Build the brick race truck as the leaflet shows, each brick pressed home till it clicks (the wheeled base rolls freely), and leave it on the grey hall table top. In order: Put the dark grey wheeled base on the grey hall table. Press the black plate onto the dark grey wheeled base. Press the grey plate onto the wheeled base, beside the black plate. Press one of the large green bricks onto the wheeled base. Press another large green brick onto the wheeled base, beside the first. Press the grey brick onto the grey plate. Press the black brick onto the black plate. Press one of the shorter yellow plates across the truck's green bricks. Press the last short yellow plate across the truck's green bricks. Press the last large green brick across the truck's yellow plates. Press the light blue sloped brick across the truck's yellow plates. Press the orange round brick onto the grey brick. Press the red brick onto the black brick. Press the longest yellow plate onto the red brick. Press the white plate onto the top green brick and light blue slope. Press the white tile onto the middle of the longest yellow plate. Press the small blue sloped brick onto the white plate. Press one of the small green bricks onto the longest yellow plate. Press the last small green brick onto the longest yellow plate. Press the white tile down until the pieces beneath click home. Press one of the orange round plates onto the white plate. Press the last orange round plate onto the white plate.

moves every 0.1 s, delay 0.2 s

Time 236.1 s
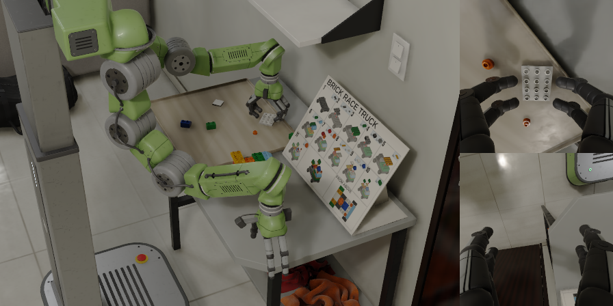C537 R525836580500600500472500596126t518426647i518574647m482574647r482426647e463800617 L532857761500600500594500467051t519533633i518467633m482467632r482533633e458784740

L497502501
L494503502t500497498i500502498m500503498r500498498
L493503502t500495498i500505498m500505498r500495498
L494502502
Li500504499m500504500r500496499
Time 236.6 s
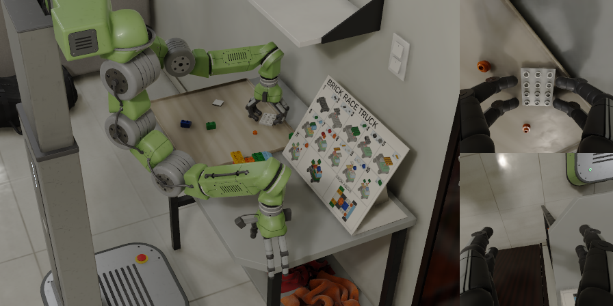C537 R525836580500600500472500596126t518426647i518574647m482574647r482426647e463800617 L531859762500600500594500467048t519532632i518467632m482468632r482532632e457785740

Lt500498500i500506499m500505500r500495499
Lt500494499i500504498m500503499r500496498
Lt500493499i500506498m500505498r500494498
Lt500493498i500505498r500495498
Li500506498m500505498
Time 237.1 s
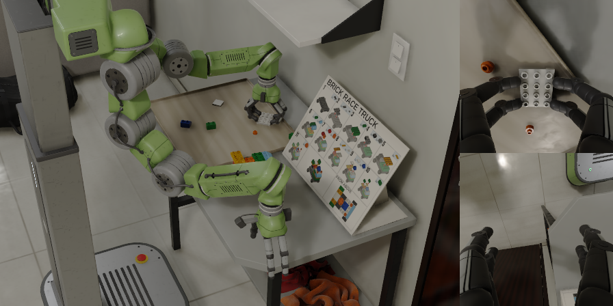C537 R525836580500600500472500596126t518426647i518574647m482574647r482426647e463800617 L530859762500600500594500467041t519528631i518471631m482471631r482528630e457785740

Lt500493497i500507497m500507497r500495498
Lt500492497i500508497m500508497r500494498
hold
Lt500491497i500510497m500510497r500492498
hold
L498499500
L498496500
L499491501
L499488500
L498488496500499500500
L498488490499498500500
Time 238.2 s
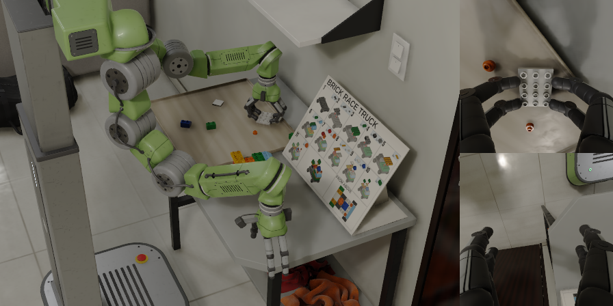C537 R525836580500600500472500596126t518426647i518574647m482574647r482426647e463800617 L530857762500600500595500467040t519527631i518471631m482471631r482527631e456785740

L497486480499496500500
L496485470500493500500
L496483459500491500500
L495482450500489500500
L494482446500488501500
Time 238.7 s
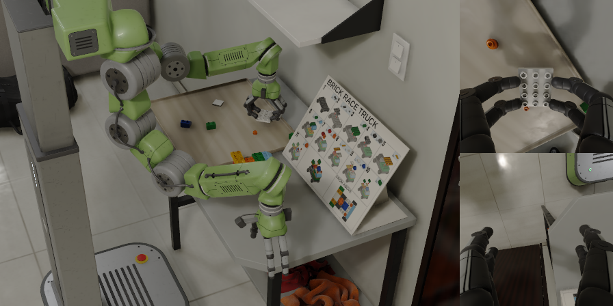C537 R525836580500600500472500596126t518426647i518574647m482574647r482426647e463800617 L529849749501600500597499477040t519527631i518471631m482471631r482527631e453787733

L495484445499488501500
L495486446499488500500
L495488446500488500500
L495490446500488501500
L495491446499488501500
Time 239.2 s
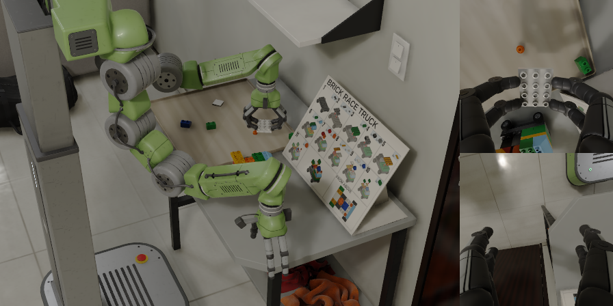C537 R525836580500600500472500596126t518426647i518574647m482574647r482426647e463800617 L527841723501600500600499497040t519527631i518471631m482471631r482527631e450789721

L494492446499488500500
L494492448499488500500
L495494455499490500500
L496497465499492500500
L497498477499494500500t500491495i500511496m500511495
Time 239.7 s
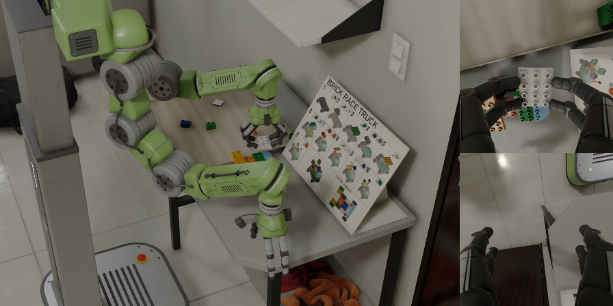C537 R525836580500600500472500596126t518426647i518574647m482574647r482426647e463800617 L525837692500600500598500521040t519527631i518471631m482471631r482527631e451788709

L498499487
L499499494500499500500
hold
hold
hold
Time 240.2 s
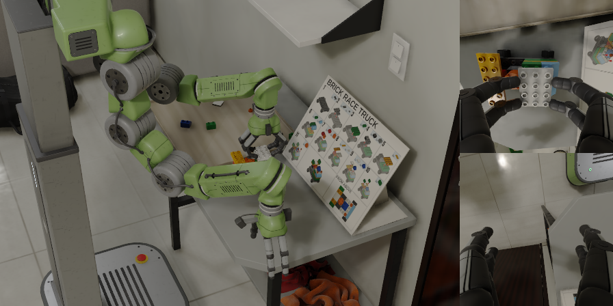C537 R525836580500600500472500596126t518426647i518574647m482574647r482426647e463800617 L524837685500600500596500526040t519527631i518471631m482471631r482527631e451787706

L499503501
L499507502500501500500
L499506502
L499503501
L499501500
L499501500
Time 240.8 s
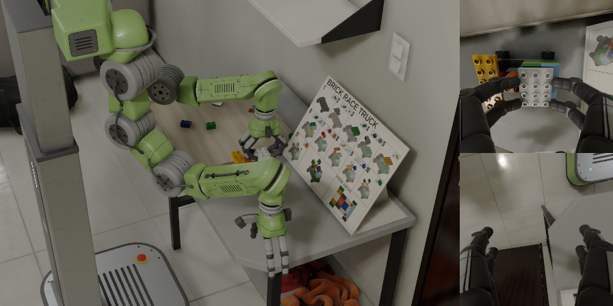C537 R525836580500600500472500596126t518426647i518574647m482574647r482426647e463800617 L524839685499600500597501526040t519527631i518471631m482471631r482527631e451788706

L499501500
L498502501
L498504501
L498507501
L497512501
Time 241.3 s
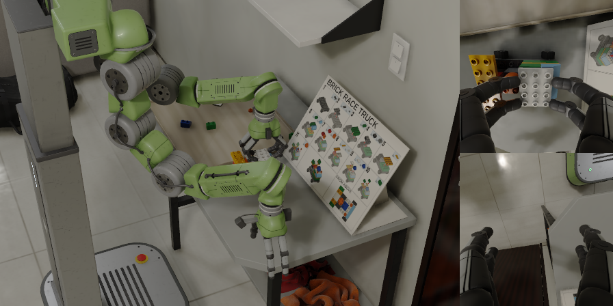C537 R525836580500600500472500596126t518426647i518574647m482574647r482426647e463800617 L525840685500600500597500526041t519527631i518471631m482471631r482527631e451788706

L496518501i500510497r500493498
L495522502t500491498i500511497m500510497r500491497
L494524502500500501500
L494522502
hold
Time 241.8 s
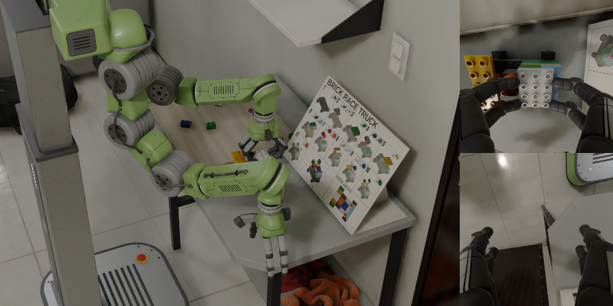C537 R524835580500600500472500596126t518426647i518574647m482574647r482426647e463800617 L525842685501600500597499526041t519528629i518470628m482471628r482527629e451789707

hold
hold
hold
hold
L495515501t500493500i500509500m500508500r500493499
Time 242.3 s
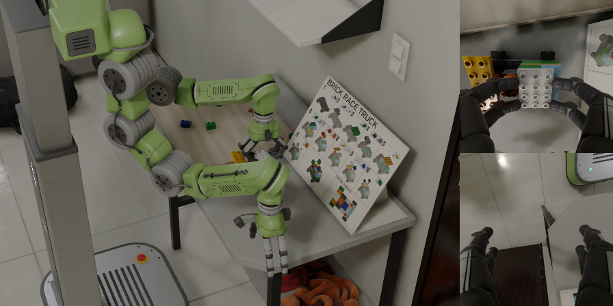C537 R524835580500600500472500596126t518426647i518574647m482574647r482426647e463800617 L525842685502600500597498526042t519528629i518470628m482470628r482527629e451789707

L496508501t500498500i500503500m500503500r500498500
L497504501t500501500i500500501m500499500r500501500
L498500501t500502500i500499502m500499501
L498498501t500503500i500498503m500498502r500502500
L498497501t500502501i500498503m500498503r500502500
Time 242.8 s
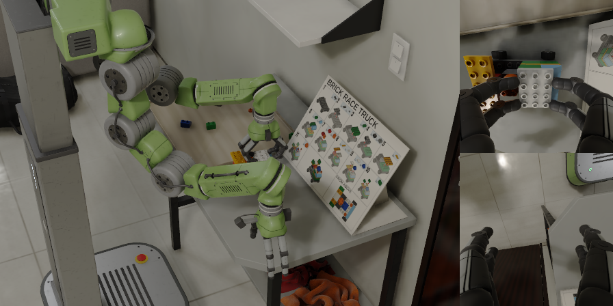C537 R525836580500600500472500596126t518426647i518574647m482574647r482426647e463800617 L525842685500600500597500526042t519528629i518470629m482470628r482528629e451789706

Li500498503m500500501
L498498500
L499498500m500501499
hold
hold
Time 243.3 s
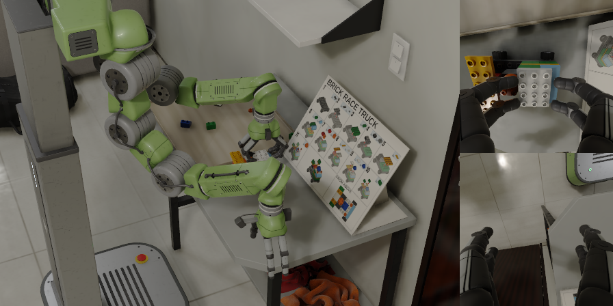C537 R525836580500600500472500596126t518426647i518574647m482574647r482426647e463800617 L524841685500600500597500526047t519530630i518468632m482469631r482530629e451789706

Lt500502501i500501499m500499501r500502503
Li500501498
Lr500502502
Lt500502502i500497502m500497503r500503503
L499496501t500504505i500495505m500495505r500505505
L499493501t500504505m500496505
Li500498503
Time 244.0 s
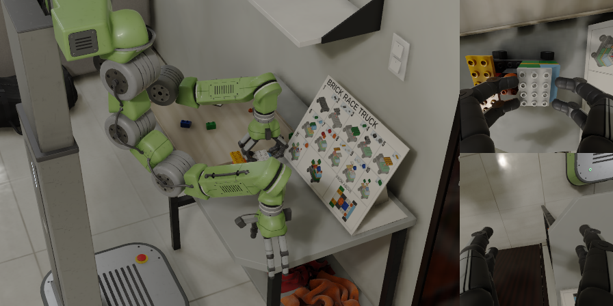C537 R525836580500600500472500596126t518426647i518574647m482574647r482426647e463800617 L524841685500600500597500526050t519533632i518467632m482467632r482533632e451789706

L498498500
hold
hold
hold
L499497501
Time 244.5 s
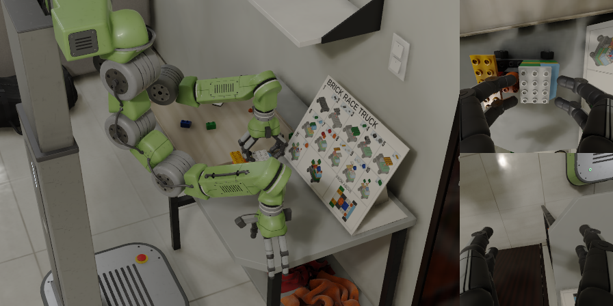C537 R525836580500600500472500596126t518426647i518574647m482574647r482426647e463800617 L524839685500600500597500526056t519536636i518464636m482464636r482537636e451788706

L499495501
L499493500
L498491501t500498498i500503496m500503496r500497496
L497492505500501500500t500494494i500505494m500505494r500494494
L495495511500502500500i500505495
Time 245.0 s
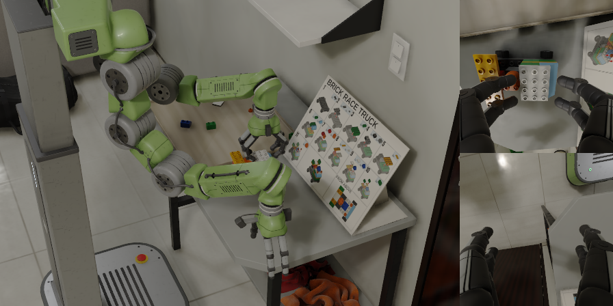C537 R525836580500600500472500596126t518426647i518574647m482574647r482426647e463800617 L524837685500600500597500525055t519536636i518464636m482464636r482536636e451787706

L492498520500504500500t500497496i500505497m500504497r500495497
L488500530500506500500i500504499m500504499r500496499
L484502541500508500500i500504500m500504500r500496500
L480503549500509500500t500498500
L479504553500510500500t500497500
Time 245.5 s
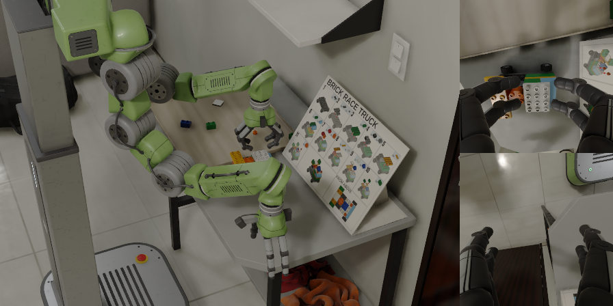C537 R525836580500600500472500596126t518426647i518574647m482574647r482426647e463800617 L519836701500600500599500515043t519531630i518472630m482472630r482528630e445790713

L479505554500511501500t500496500
L479507554501511501500i500503499m500503499r500497499
L479507553501510500500i500501500m500501500r500500501
L479508553501510500500i500499500r500501500
L479508554501510500500i500499500r500501500
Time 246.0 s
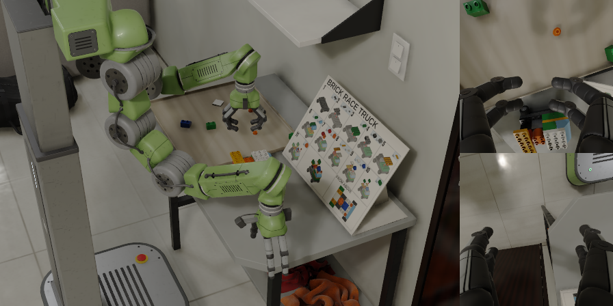C537 R525836580500600500472500596126t518426647i518574647m482574647r482426647e463800617 L509839726500600499600500498036t519527630i518474630m482474630r482526630e433794723

L479509554501510500500i500499500m500499500
L479509554500510500500
L479509553500511501500
L479509554501511500500
L479510554501510500500
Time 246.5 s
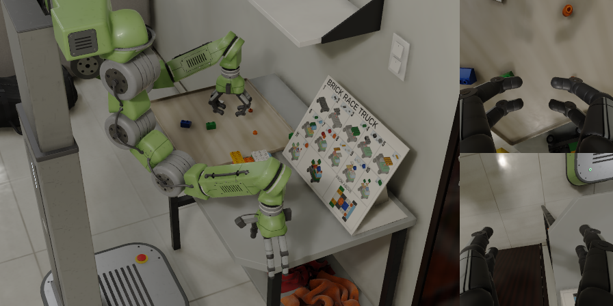C537 R525836580500600500472500596126t518426647i518574647m482574647r482426647e463800617 L498844755500600499598500478037t519527630i518473630m482473630r482527630e426796731

L480510552501510500500
L483508544501509500500
L486507535501507500500
L490505524501504500500
L494503514501502500500
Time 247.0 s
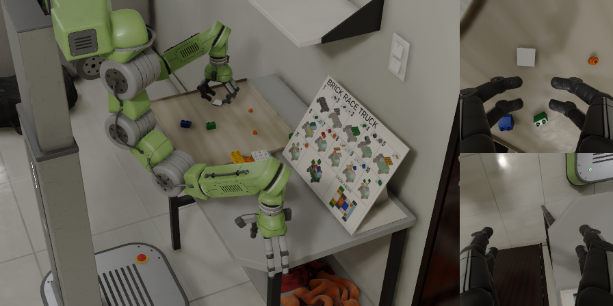C537 R525836580500600500472500596126t518426647i518574647m482574647r482426647e463800617 L488849780500600499593500462037t519527630i518473630m482473630r482527630e424796739

L497501506
hold
hold
hold
hold
hold
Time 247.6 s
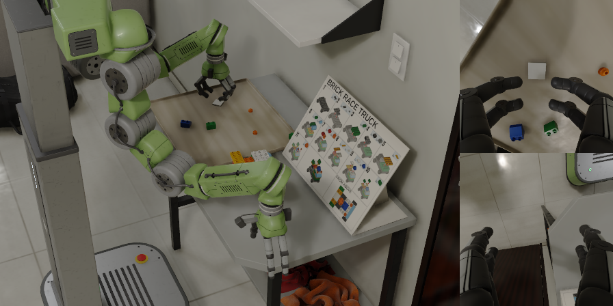C537 R525836580500600500472500596126t518426647i518574647m482574647r482426647e463800617 L487849783500600500592500461037t519527630i518473630m482473630r482527630e424796740

hold
L499500499
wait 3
L499503501
L499508501
L499514500
L499518500
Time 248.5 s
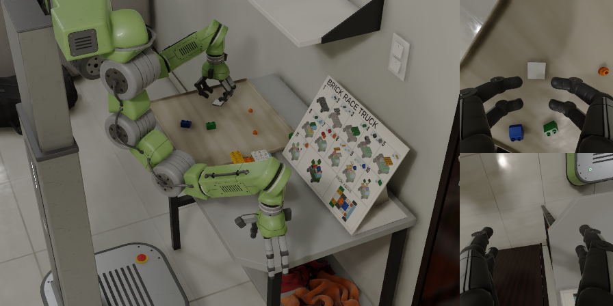C537 R525836580500600500472500596126t518426647i518574647m482574647r482426647e463800617 L487851783500600500592500461037t519527630i518473630m482473630r482527630e424796740

L500517500
L499513500t500497500i500503500m500503500r500498500
L499509500t500495500i500505500m500508500r500492500
L499505500m500505500r500495500
Li500505500m500505500r500495500
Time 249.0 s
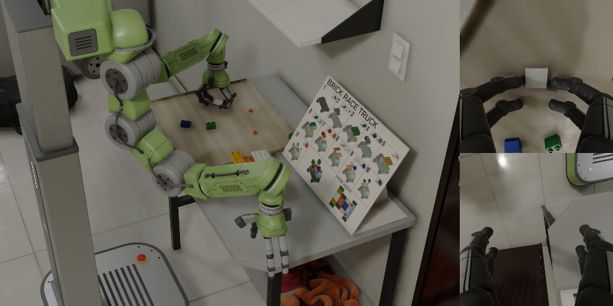C537 R525836580500600500472500596126t518426647i518574647m482574647r482426647e463800617 L487859783500600500592500461035t519525630i518474630m482474630r482526630e423799740

Lt500498500i500505500m500505500r500495500
Lt500502500i500501500m500502500r500499500
Lt500500499i500504498m500504498r500496498
hold
Lt500496499i500506498m500505498r500495498
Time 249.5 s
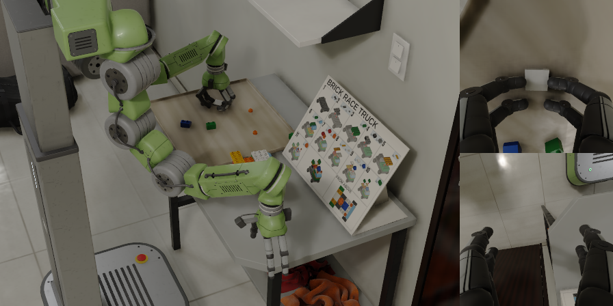C537 R525836580500600500472500596126t518426647i518574647m482574647r482426647e463800617 L487860783500600500592500461027t519523630i518479630m482482630r482518629e423799740

Li500505499
Lt500496499r500497500
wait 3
L499498501
L499496501
L499491500t500495499i500507498m500502500r500498500
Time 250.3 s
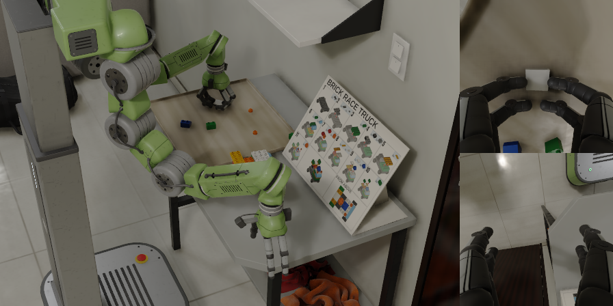C537 R525836580500600500472500596126t518426647i518574647m482574647r482426647e463800617 L487859783500600500592500461026t519522630i518480630m482487628r482514628e423799740

L499488499
L500487495500498500500
L501487490500494500500
L504486481500487500500
L507484470500481500500t500496498i500506498m500499501r500501500
